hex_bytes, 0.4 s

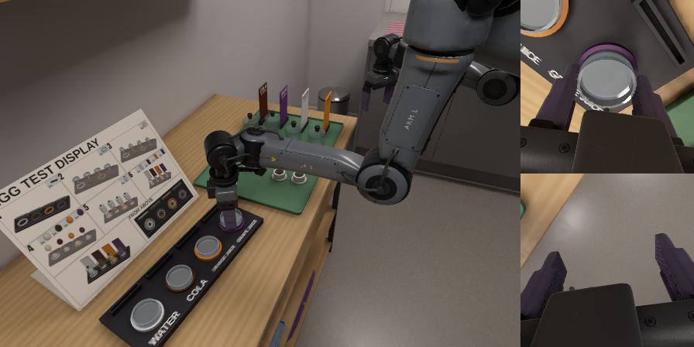R 402 588 1117, 0 100 0, 90 0 44, 94. L -106 627 607, 0 100 0, -10 0 99, 57. Base. Camera 680, -3 63 78, 100 4 0

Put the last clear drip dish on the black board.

800800800800800800000803809878800800800785800800800
